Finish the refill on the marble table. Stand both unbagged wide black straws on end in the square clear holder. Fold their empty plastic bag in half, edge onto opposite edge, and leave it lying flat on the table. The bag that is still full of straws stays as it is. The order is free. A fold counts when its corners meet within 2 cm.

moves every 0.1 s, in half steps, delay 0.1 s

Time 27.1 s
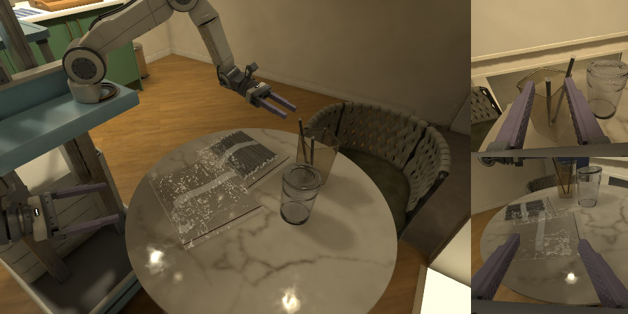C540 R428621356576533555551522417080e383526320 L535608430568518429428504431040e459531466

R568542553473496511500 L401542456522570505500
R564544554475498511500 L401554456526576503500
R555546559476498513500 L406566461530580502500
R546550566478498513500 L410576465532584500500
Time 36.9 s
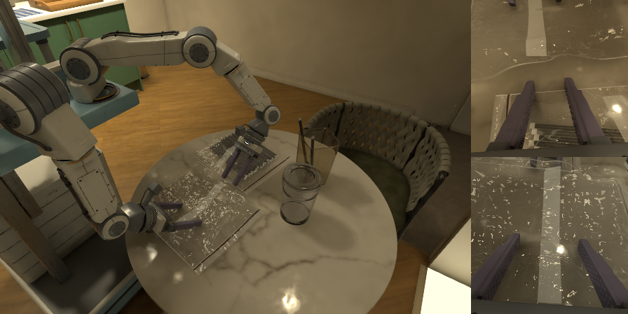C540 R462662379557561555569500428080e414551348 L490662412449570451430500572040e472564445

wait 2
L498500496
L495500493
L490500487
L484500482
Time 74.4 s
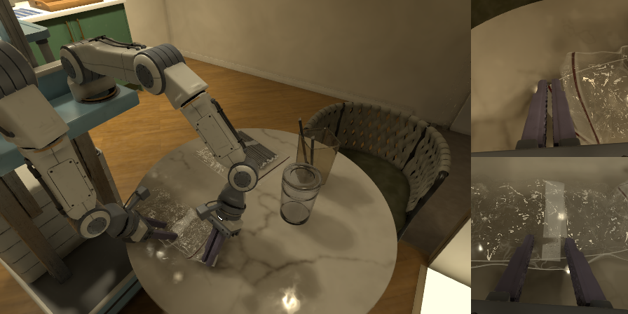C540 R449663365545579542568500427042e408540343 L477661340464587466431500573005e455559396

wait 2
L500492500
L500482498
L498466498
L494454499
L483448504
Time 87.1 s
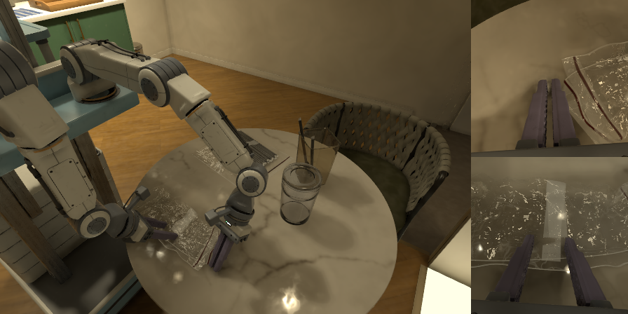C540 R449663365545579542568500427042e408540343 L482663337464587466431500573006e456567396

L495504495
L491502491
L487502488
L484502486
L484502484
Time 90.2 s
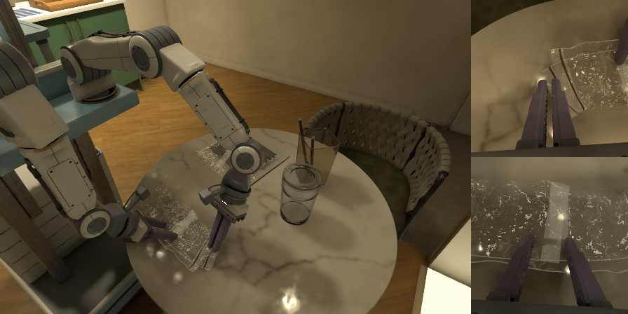C540 R449663365545579542568500427042e408540343 L481651346468590470431500573005e454547400

L506512567507500495500
L504522547
L505532529504500497500
L505538513
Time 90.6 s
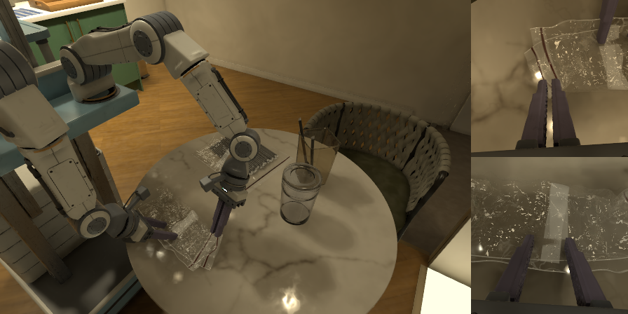C540 R449663365545579542568500427042e408540343 L482653356471592472431500573005e456545403

L503540504
L502538498
L502534496
L502532496
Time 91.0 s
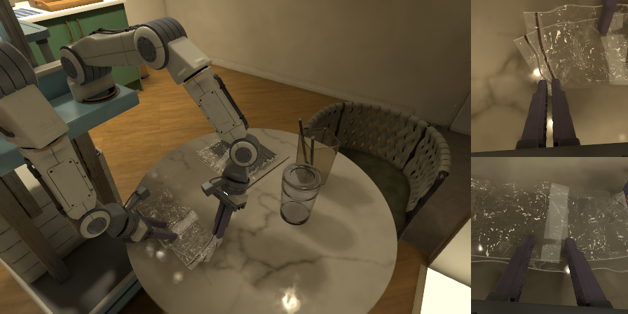C540 R449663365545579542568500427042e408540343 L483658357472592473431500573005e457549403

L502526496
L502520498
L502516498
L502510496
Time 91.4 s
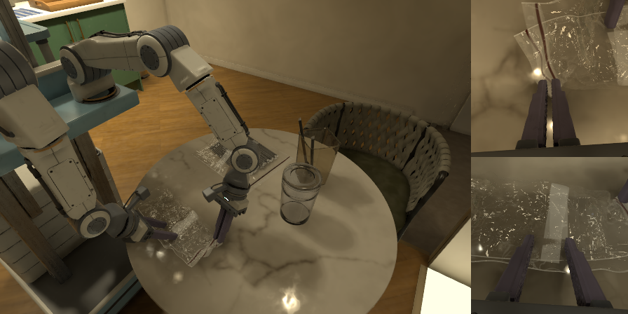C540 R449663365545579542568500427042e408540343 L483662356472592473431500573005e457552402

L503506492
L505504489
L510504485
L512504483
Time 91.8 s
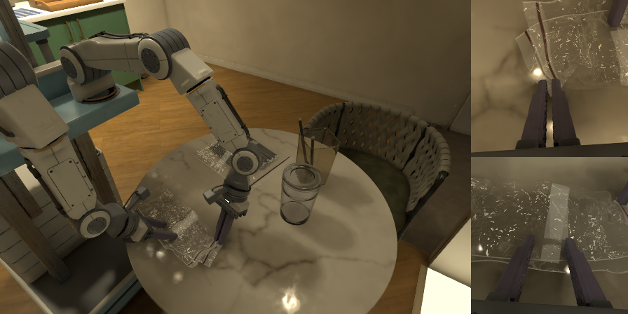C540 R449663365545579542568500427042e408540343 L484663355472592473431500573006e457554401

L514502482
L512504481
L514504482
L514502482
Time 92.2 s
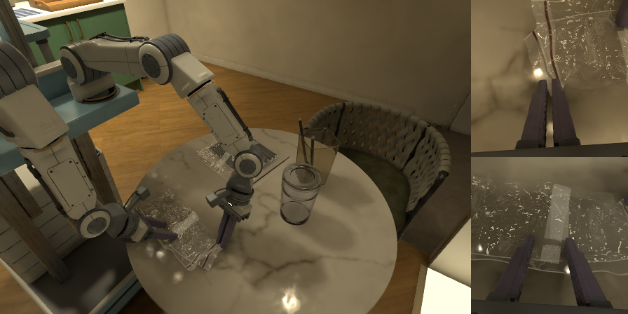C540 R449662365545579542568500427042e408540343 L486663353471592474431500573006e458556401

L514502482
L512502481
L510502485
hold
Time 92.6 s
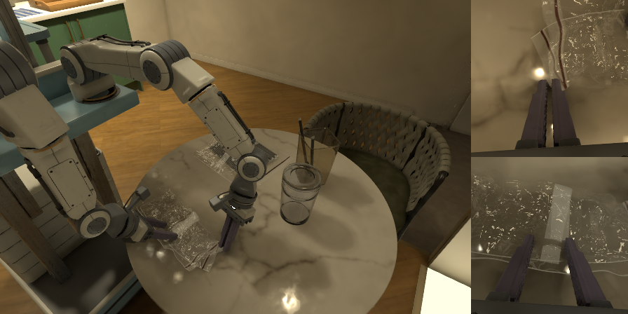C540 R449663365545579542568500427042e408540343 L488663350471592474431500573006e458559400

hold
L502496496
L502490496
L503478494
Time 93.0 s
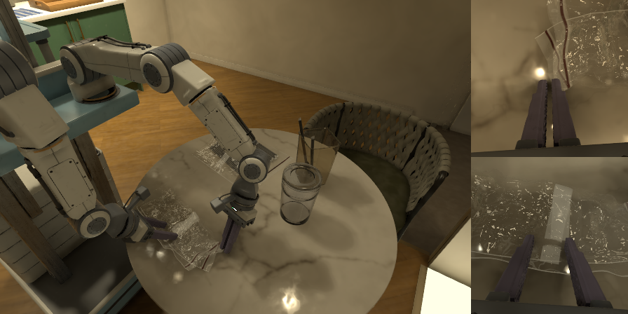C540 R450663365545579542568500427042e408540343 L488662350472592474431500573006e458560400

L501468494
L501456490
L500452486
L499456474498500502500
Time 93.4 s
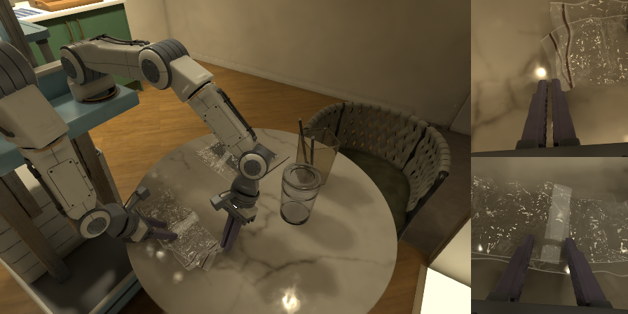C540 R449663365545579542568500427042e408540343 L488658349472592473431500573005e457556400

L497462461496500503500
L495472445495500507500
L494480437493500507500
L493486439493500507500
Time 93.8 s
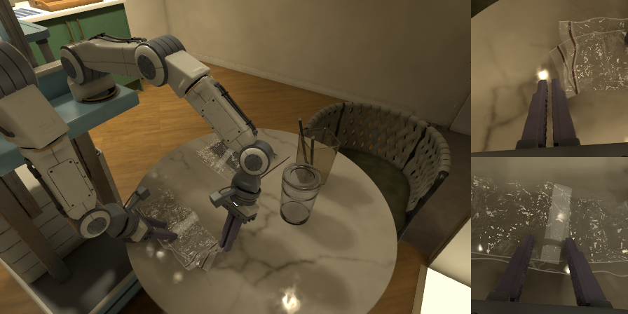C540 R449663365545579542568500427042e408540343 L488652342470591472431500573005e456558397

L494490449493500505500
L496494465
L498496482498500504500
hold
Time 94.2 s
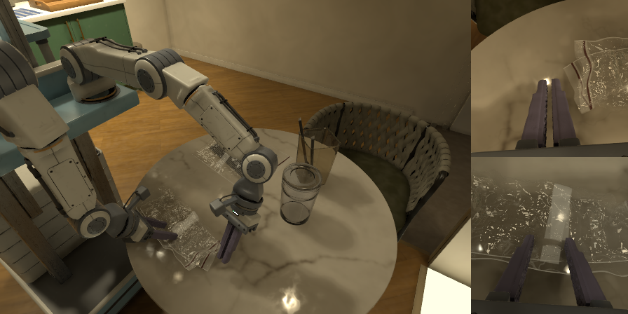C540 R449663365545579542568500427042e408540343 L487650335468589469431500573005e455563395

hold
hold
hold
L488502499
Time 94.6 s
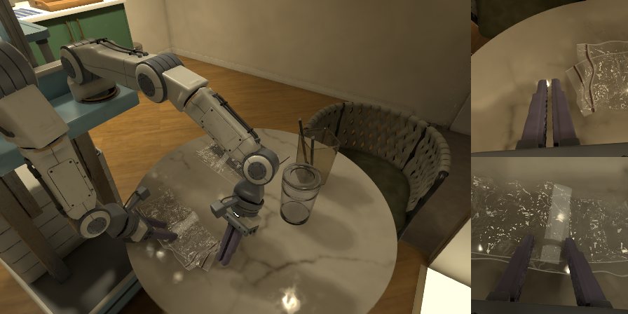C540 R449663365545579542568500427042e408540343 L487650334467589469431500573005e455564395

L472502495498500502500
L449502490
L433504488496500503500
L423504489496500503500
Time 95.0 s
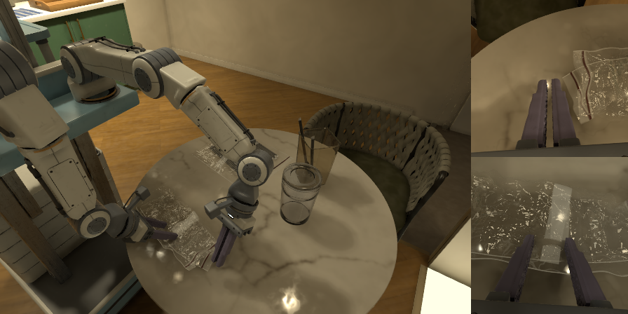C540 R449663365545579542568500427042e408540343 L480651333466588467431500573005e453558394

L423510491495500505500
L432518494
L444530497
L464536500
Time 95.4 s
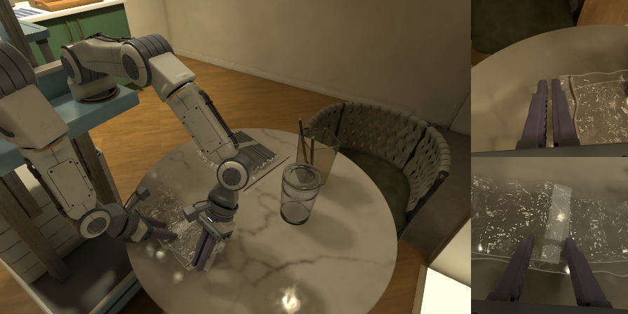C540 R449663365545579542568500427042e408540343 L469654332464587466431500573005e450552392

L478540501
L490538501
L498536500
L502530498
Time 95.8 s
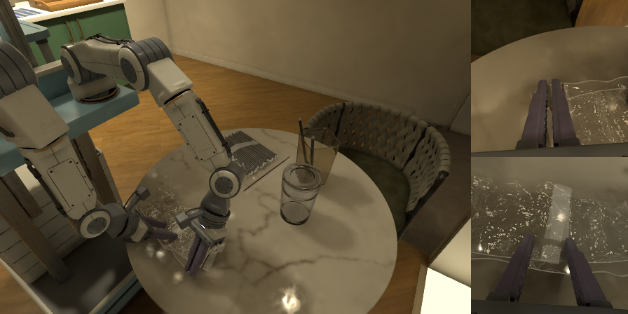C540 R449663365545579542568500427042e408540343 L467659332464587466431500573005e450555391

L502526498
L502520498
L502514500
hold
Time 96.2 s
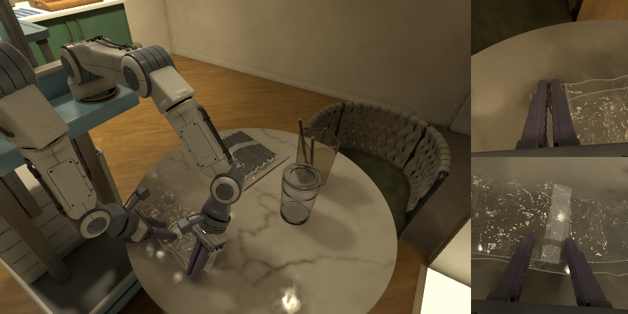C540 R449663365545579542568500427042e408540343 L468662332464587466431500573005e450559391

hold
L504502500
L508502499
L512502499
L518502500
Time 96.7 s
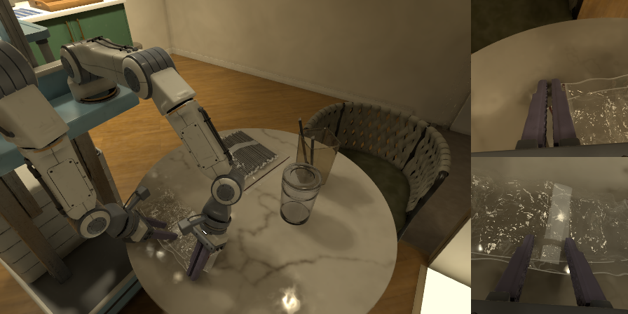C540 R449663365545579542568500427042e408540343 L468663332464587466431500573006e451559391

L520502502
L522502503
L522502505
L521502507
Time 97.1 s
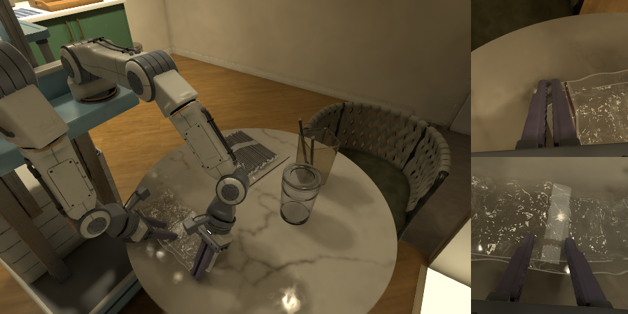C540 R449662365545579542568500427042e408540343 L471663332463587466431500573006e452562392

L521502509
L521502511
L517500510
L513500508
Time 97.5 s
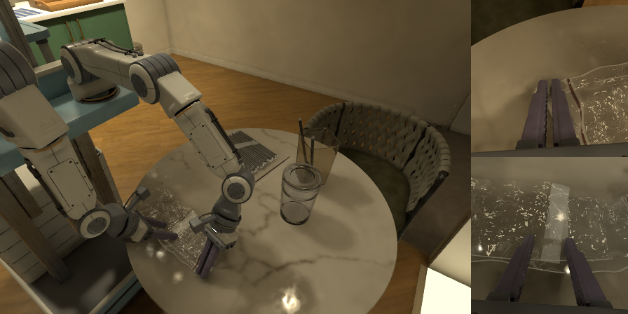C540 R449662365545579542568500427042e408540343 L474663333464587466431500573006e453563393

hold
L506500503
hold
L502500500
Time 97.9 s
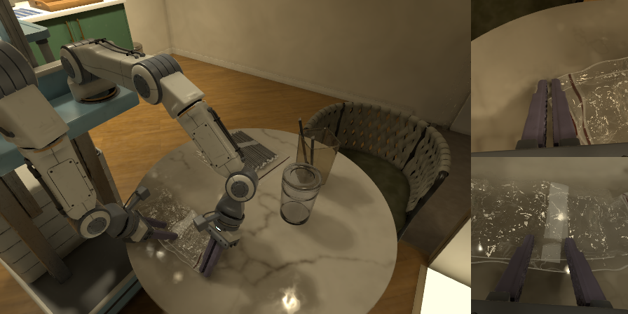C540 R449663365545579542568500427042e408540343 L476663334464587466431500573005e454564393

hold
hold
L498494498500498500500
L495486495500496500500
R500506502 L488480497500490498500
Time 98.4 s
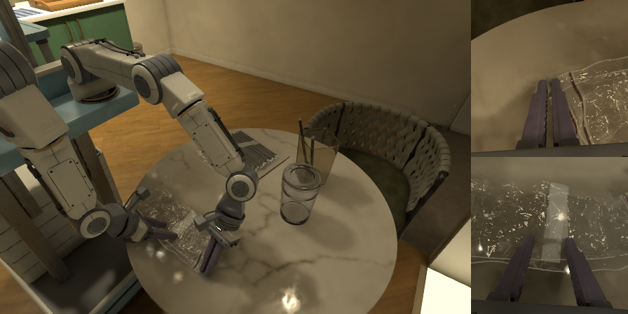C540 R449663365545579542568500427042e408540343 L476662334464587466431500572005e454563393

L478480499502488498500
L471486507504486497500
L466494512504484497500
L468502514504486497500
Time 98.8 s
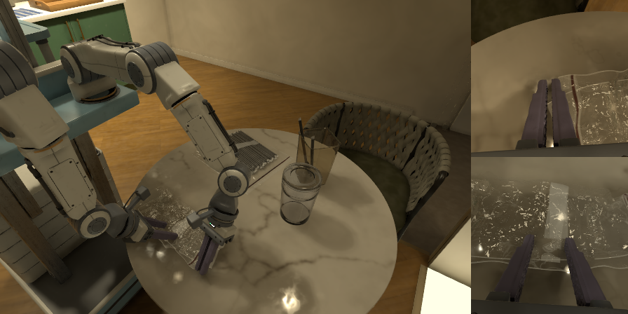C540 R449663365545579542568500427042e408540343 L472660334468588464426500567005e451555393

L474508517504488497500
L482514512
L489516509502496498500
L495516505
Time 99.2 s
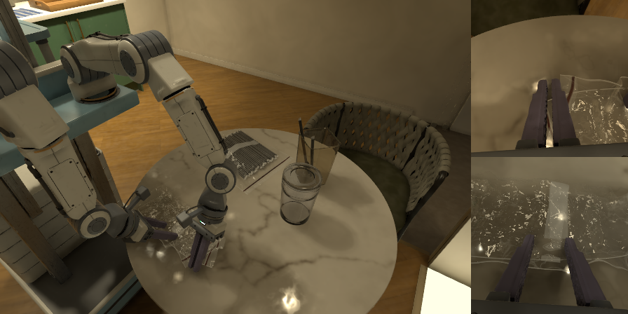C540 R449663365545579542568500427042e408540343 L469661336471589464422500563005e450551393

L498514502
hold
L502504500500498500500
L504502502500496500500
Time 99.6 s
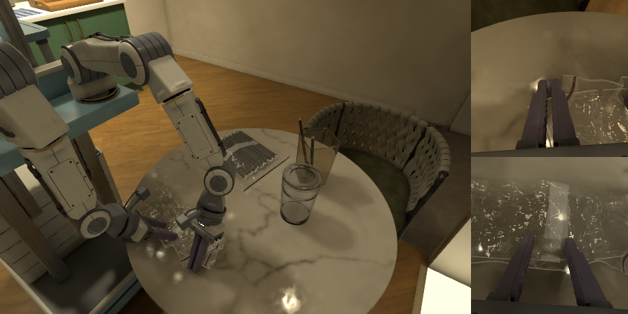C540 R449663365545579542568500427042e408540343 L468663337471589464422500563005e450552392

L507502505500492500500
L513502508500486500500
L517500510502482500500
L521500513502478500500
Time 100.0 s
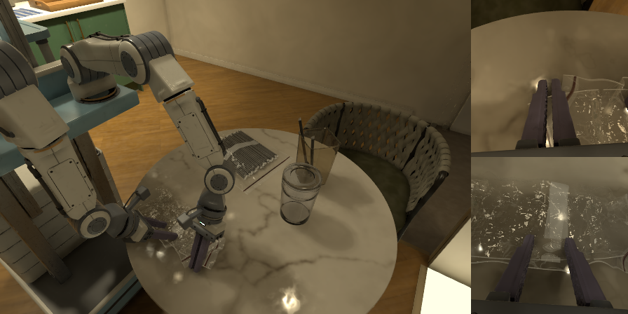C540 R449663365545579542568500427042e408540343 L470663337473589463419500558005e450551393

L520500515502480500500
L518500514500482498500
R498506500 L513500512500486500500
hold
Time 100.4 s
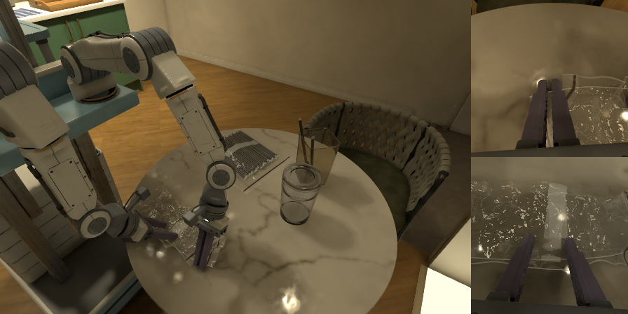C540 R450663365545579542568500427042e408540343 L473663339477589461413500550005e451550395

hold
hold
hold
L500494496500502500500
L501490490500504500500
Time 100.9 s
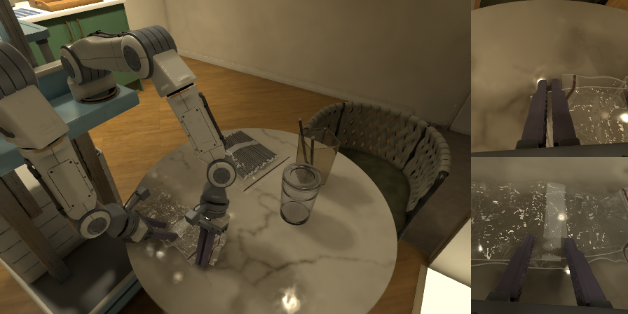C540 R449663365545579542568500427042e408540343 L473663340478589460412500548005e451550395

L504480480500510500500
L507472473500518500500
L514464467500524500500
L520460468500530500500
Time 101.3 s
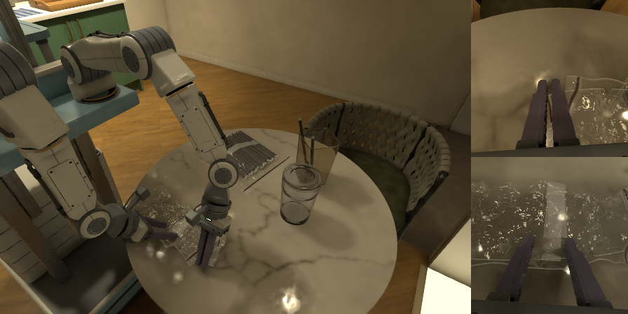C540 R449663365545579542568500427042e408540343 L474659336475589462416500555005e451550394

L529458473500532500500
L539458480500532500500
L540462489500528500500
L535470494500524500500
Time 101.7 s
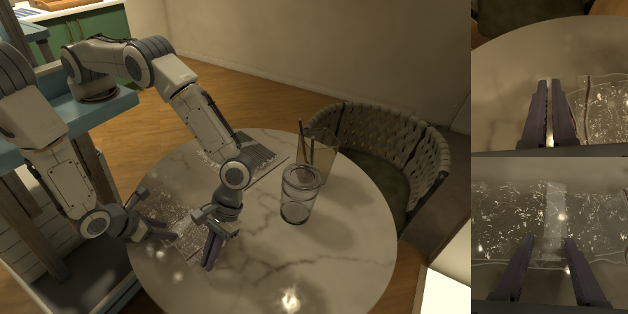C540 R449663365545579542568500427042e408540343 L479653333469589467426500568005e452556393

L522480499
L514490500
L506496501500504500500
hold
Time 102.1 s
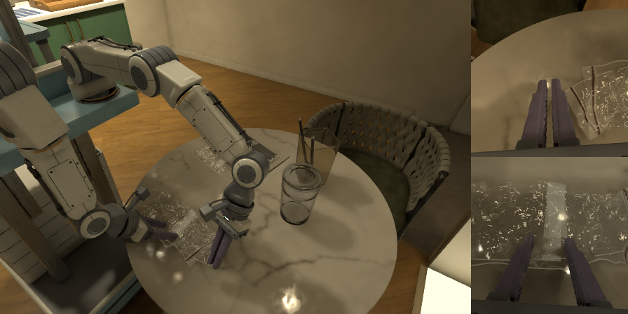C540 R449663365545579542568500427042e408540343 L482650332467589469431500573005e453559394

hold
hold
L486502502
L469502506
L448502512498500502500
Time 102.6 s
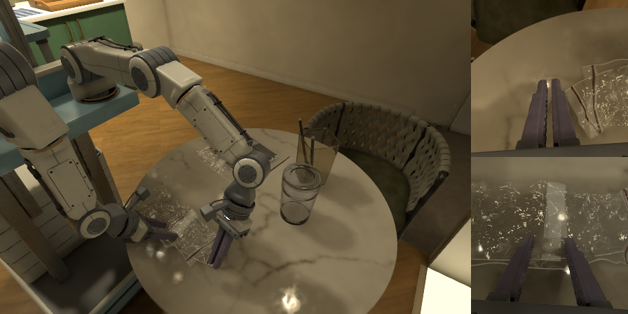C540 R449663365545579542568500427042e408540343 L481650333466589469432500573005e453558394

L434504516
L428508526
L431512534
L441518537
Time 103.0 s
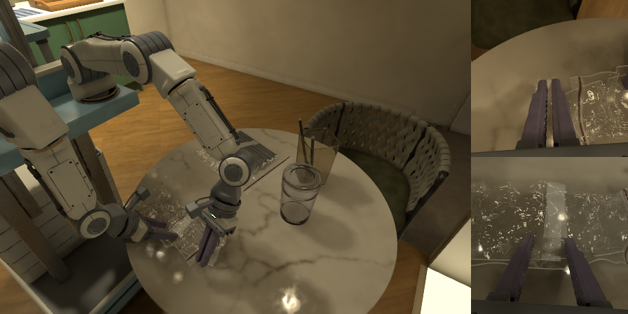C540 R449663365545579542568500427042e408540343 L472651335466588468432500573005e450548394

L454524535
L469530524
L482536516
L491540507
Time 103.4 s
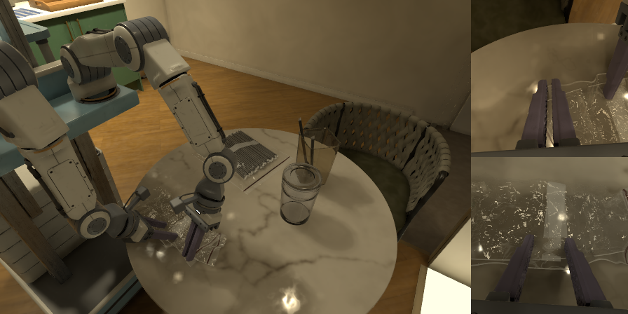C540 R449663365545579542568500427042e408540343 L465655340466588468431500573005e449545394

L496540503
L500534502
L500528502
L500520500
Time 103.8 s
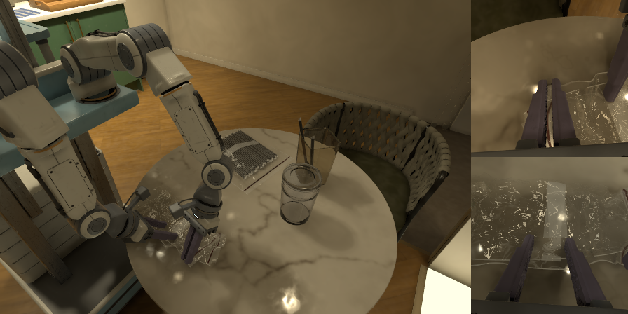C540 R449663365545579542568500427042e408540343 L464661341466588468432500573005e450549393

L500514500
hold
L500506500
L504502498
